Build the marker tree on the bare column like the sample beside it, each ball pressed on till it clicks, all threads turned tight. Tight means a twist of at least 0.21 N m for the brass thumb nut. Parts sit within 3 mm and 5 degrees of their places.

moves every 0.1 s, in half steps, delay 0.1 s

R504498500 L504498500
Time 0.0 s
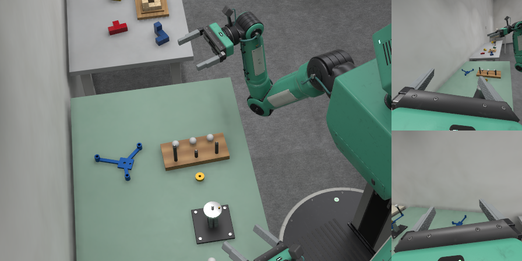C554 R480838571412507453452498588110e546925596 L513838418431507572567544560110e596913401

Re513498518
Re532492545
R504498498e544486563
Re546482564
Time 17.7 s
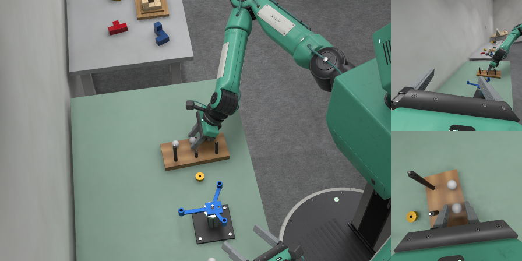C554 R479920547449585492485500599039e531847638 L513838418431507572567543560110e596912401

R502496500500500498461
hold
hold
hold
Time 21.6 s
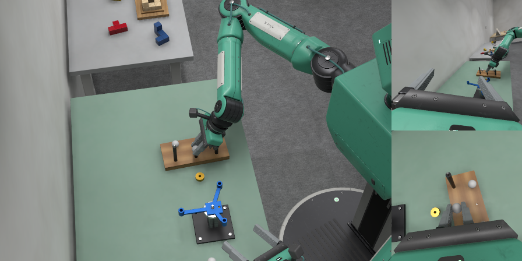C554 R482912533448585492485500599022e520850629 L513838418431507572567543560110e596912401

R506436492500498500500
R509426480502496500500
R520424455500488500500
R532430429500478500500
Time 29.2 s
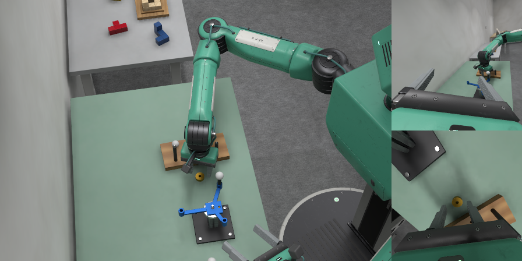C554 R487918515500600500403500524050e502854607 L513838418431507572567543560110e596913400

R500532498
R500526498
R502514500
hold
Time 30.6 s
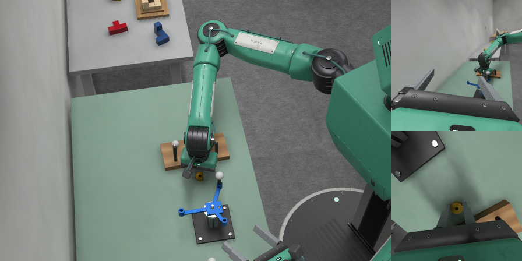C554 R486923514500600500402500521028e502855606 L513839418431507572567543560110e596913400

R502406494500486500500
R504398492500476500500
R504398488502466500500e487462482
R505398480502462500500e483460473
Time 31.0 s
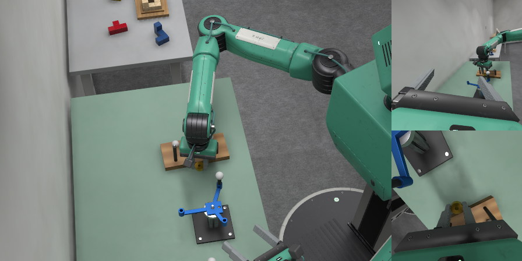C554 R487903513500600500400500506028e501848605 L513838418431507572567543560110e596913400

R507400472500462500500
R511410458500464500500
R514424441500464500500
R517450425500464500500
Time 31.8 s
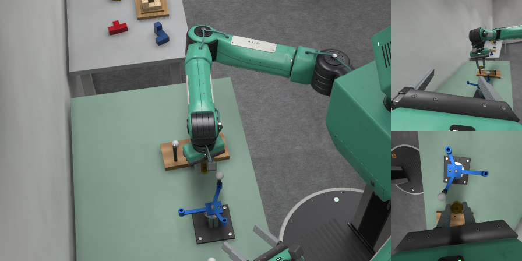C554 R493879486501600501412501452028e490840576 L513839418431507572567543560110e595913400

R518552431498470502500
R513554460498480500500
R507544484498490500500
R504524496
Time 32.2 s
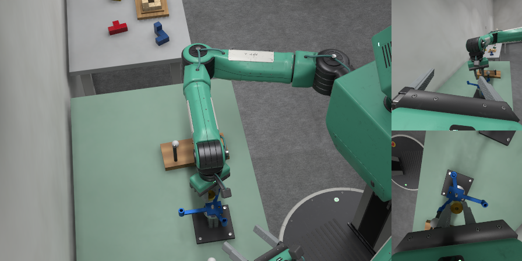C554 R495889474500600501423500437028e489844567 L513839417431507572567543560110e595913400

R502506500
hold
hold
R502500500
R504502500
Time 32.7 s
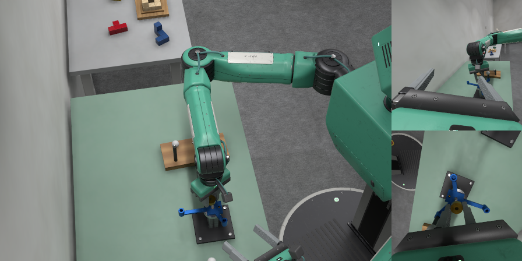C554 R496892473500600500424500435028e489846566 L513838418431507572567543560110e595913400

R506504498
R508506496
R508506496
R508506496
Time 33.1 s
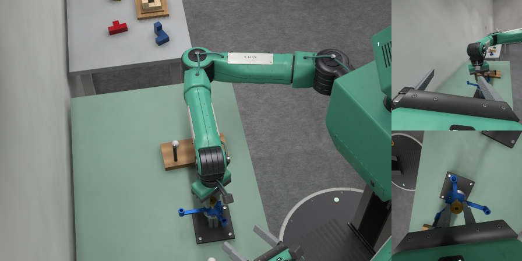C554 R496894473500600500424500436028e489847566 L513838418431507572567543560110e595913400

R506506498
R504506500
R502508500
R500508500
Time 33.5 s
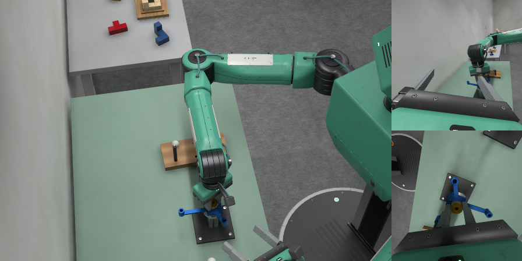C554 R497895472500600500424500435028e489848565 L513838418431507572567543560110e595913400

R502510502
R502508502
R502506502
hold
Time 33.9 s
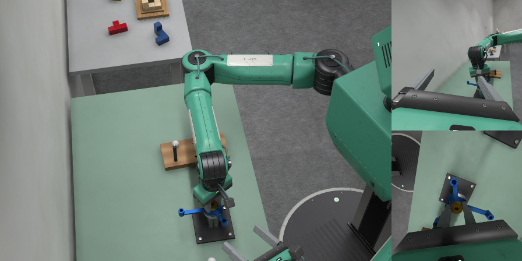C554 R497898472500600500424500436028e489849565 L513839417431507572567543560110e595913400

hold
hold
R502502502500542500500
R502502502500584500500
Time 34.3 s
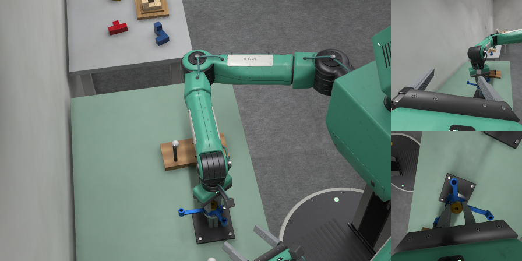C554 R497898472500600499421499439028e489849565 L513838418431507572567543560110e595913400

R502502502500600500500
R502502502500602500500e500500500
R502502502500600500500
R502502502500602500500
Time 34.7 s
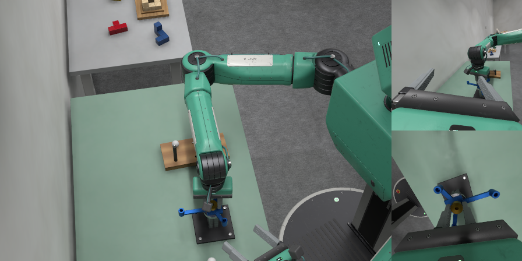C554 R497898472500600500401500517028e489849565 L513838418431507572567543560110e596913400

R502502502500602500500
R502502502500600500500
R502502502500600500500
R502502502500602500500
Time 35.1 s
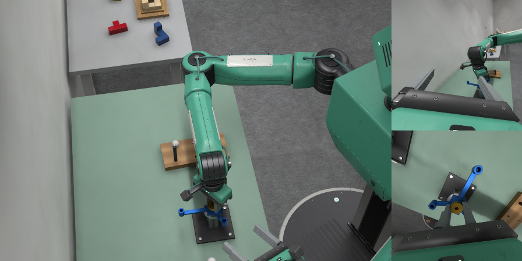C554 R497898472500600500441500581028e489850565 L513839418431507572567543560110e596913400

R502502502500602500500e500502500
R502502502500600500500
R502502502500600500500
R502502502500602500500
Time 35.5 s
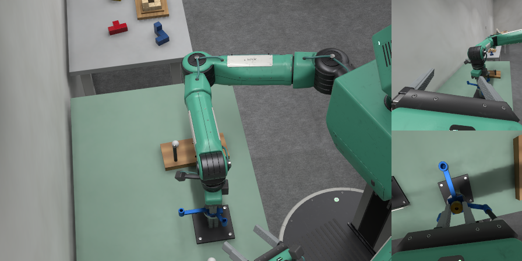C554 R497898472500600500513500599028e489851565 L513838418431507572567543560110e596913400

R502502502500602500500
R502502502500600500500e500502500
R502502502500602500500
R502502502500594500500
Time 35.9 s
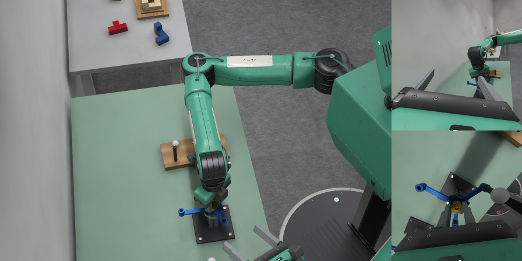C554 R497898472500600500571500570028e489851565 L513838418431507572567543560110e596913400

R502502502500558500500
R502502502500520500500
hold
hold
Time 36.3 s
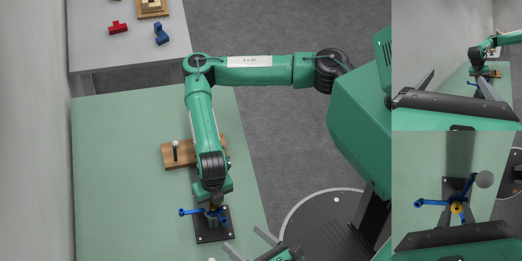C554 R497898472500600499591500541028e489852565 L513838418431507572567543560110e596913400

R502498500
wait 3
R502498502500500500510
R502498502500500500509
hold
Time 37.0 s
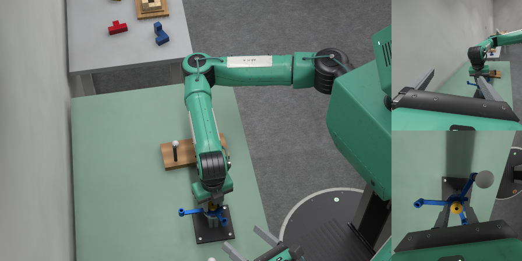C554 R497898472500600500591500541038e489852565 L513838418431507572567543560110e596913400

R502498500
R502500500500484500500
R502500500500442502500
R502502502500406502500
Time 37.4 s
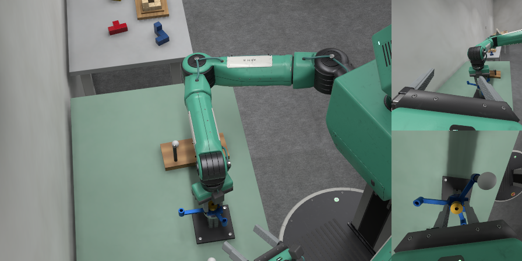C554 R497898472500600500586500550037e489852565 L513838418431507572567543560110e596913400

R504500502500394500500
R502500502500392500500
R502498500500392500500
R502498500500392500500
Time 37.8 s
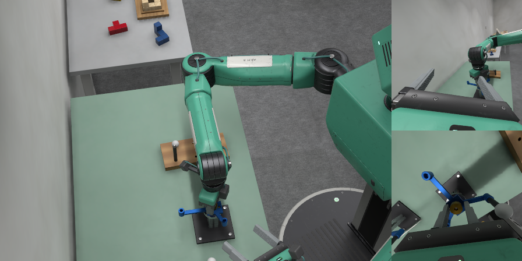C554 R497898472500600500524500597037e489852565 L513838418431507572567543560110e596913400

R502498500500392500500e500494496
R502498502500392500500
R502498500500390500500
R502500500500392500500
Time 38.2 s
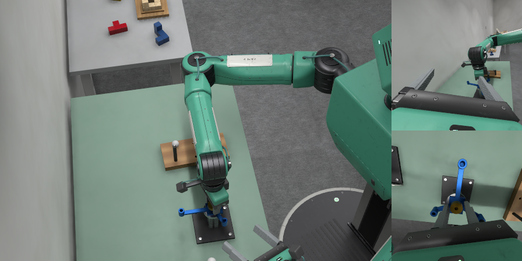C554 R497898472500600500437500578037e489850565 L513838418431507572567543560110e596913401

R502498500500392500500
R502498502500392500500
R502498502500392500500
R502498500500390500500
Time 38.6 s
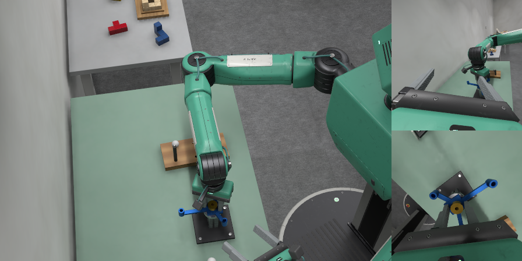C554 R497898472500600500400500506037e489850565 L513838418431507572567543560110e596913401

R502498500500392500500e500494496
R502498500500392500500 Le496502498
R502498502500392500500e500498498
R502500502500392500500
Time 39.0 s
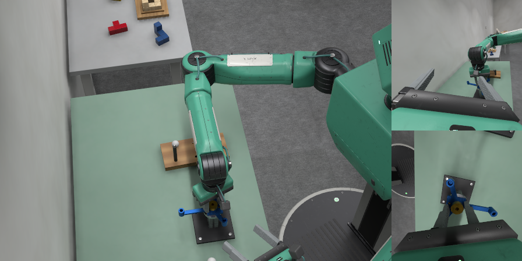C554 R497899472500600500421499439037e489849565 L513839418431507572567543560110e596913401

R500496500500392500500
R502500500500392500500
R502498500500392500500
R502498502500390500500
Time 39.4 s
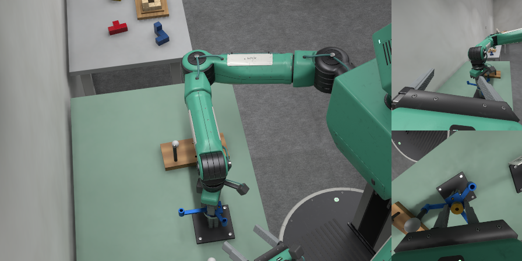C554 R497898472500600499491499400037e489849565 L513838418431507572567543560110e597912401

R502498502500392500500
R502498500500392500500
R502498500500392500500
R502498500500392500500e498492496
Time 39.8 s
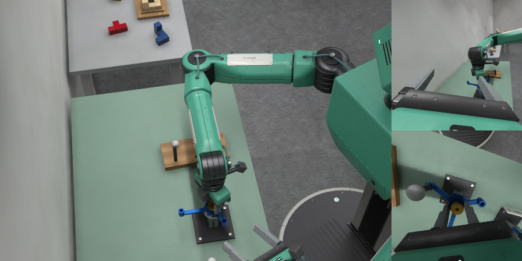C554 R497898472500600499566499425037e489849566 L513838418431507572567543560110e597912401

R502498500500390502500
R502496500500410502500
R502496500500450500500
hold
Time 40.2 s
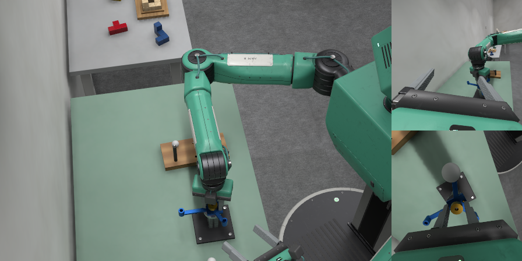C554 R497898472500600499599500487037e489848566 L513838418431507572567543560110e595913400

hold
R502498502500500500463
R502498502
hold
